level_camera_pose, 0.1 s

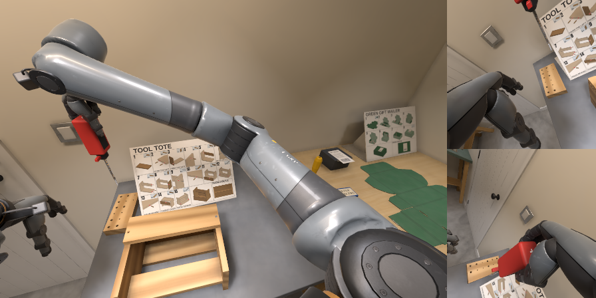R -357 212 405, -2 100 1, -80 -2 60, 34, tips 6 20 122, 26 71 124, 6 71 124, -14 43 56. L -430 403 240, -1 100 -1, 48 0 -88, 96, tips 16 11 122, 29 -104 124, 6 -104 124, -18 -105 121. Base. Head -32 34. Camera 648, 0 56 83, 100 0 0
R411553351498600501420498560034t500500500i500500500m500500500r500500500 L393601310499600499548500412096t500500500i500500500m500500500r500500500 B500500500 E500500

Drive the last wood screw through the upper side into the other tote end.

R416553342499600501415498552020t509540485i498478493m500479490
